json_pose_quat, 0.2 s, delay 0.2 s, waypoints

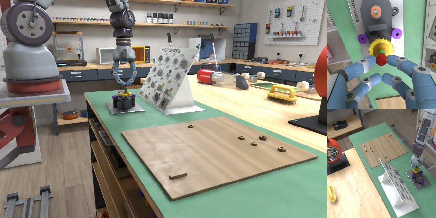R 546 76 126, -3 -9 -100, 98 -20 -1, 16, tips 18 -16 146, 18 16 147, -18 8 145, -18 -8 145. Base. Camera 287 -894 289, 40 88 -27, 91 -41 0
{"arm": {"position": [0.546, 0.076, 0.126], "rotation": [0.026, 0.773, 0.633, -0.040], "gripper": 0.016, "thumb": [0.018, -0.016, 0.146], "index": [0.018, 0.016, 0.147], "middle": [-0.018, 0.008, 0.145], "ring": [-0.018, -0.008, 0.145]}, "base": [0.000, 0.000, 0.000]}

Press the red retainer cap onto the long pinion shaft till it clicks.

{"arm": {"position": [0.547, 0.076, 0.122], "rotation": [0.026, 0.773, 0.633, -0.039], "gripper": 0.001, "thumb": [0.018, -0.012, 0.145], "index": [0.018, 0.011, 0.145], "middle": [-0.018, 0.007, 0.144], "ring": [-0.018, -0.007, 0.144]}, "base": [0.000, 0.001, 0.000]}
